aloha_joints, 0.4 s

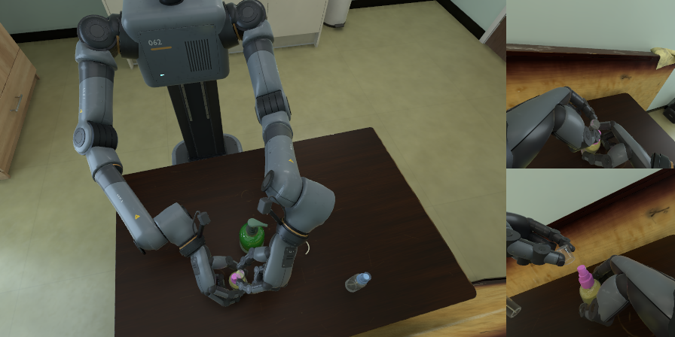R joints 54 23 -39 55 -129 24 -111, 770 57 45, 28 82 -50, 94 -33 -1, 26, tips 16 22 123, 25 62 124, 6 67 124, -14 42 57. L joints 63 13 -3 55 47 -76 31, 771 65 141, -15 -67 -73, -99 6 15, 5, tips 17 -31 123, 25 -61 124, 6 -45 63, -14 -43 56. Torso joints 556. Camera 900 50 766, -52 12 -84, 21 98 1
[1.107, 0.230, -0.050, 0.967, 0.813, -1.326, 0.547, 0.06, 0.017, -0.031, 0.123, 0.025, -0.061, 0.124, 0.006, -0.045, 0.063, -0.014, -0.043, 0.056, 0.940, 0.393, -0.688, 0.954, -2.251, 0.416, -1.938, 0.27, 0.016, 0.022, 0.123, 0.025, 0.062, 0.124, 0.006, 0.067, 0.124, -0.014, 0.042, 0.057, 0.556]

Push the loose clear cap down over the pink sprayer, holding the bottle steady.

[1.108, 0.230, -0.050, 0.964, 0.813, -1.325, 0.546, 0.00, 0.019, -0.039, 0.121, 0.024, -0.054, 0.122, 0.006, -0.044, 0.064, -0.013, -0.042, 0.056, 0.964, 0.391, -0.698, 0.978, -2.383, 0.478, -1.871, 0.12, 0.016, 0.039, 0.119, 0.025, 0.056, 0.123, 0.006, 0.057, 0.120, -0.013, 0.042, 0.057, 0.556]
